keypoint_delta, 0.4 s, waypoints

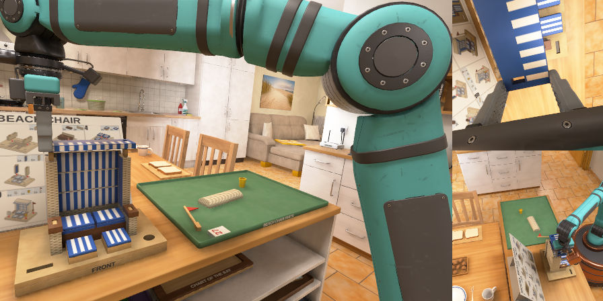R -341 100 461, 0 100 0, 61 0 -79, 57. Base. Camera 1136, 2 18 98, 100 -9 0

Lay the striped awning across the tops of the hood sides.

R500510501507501492495501508
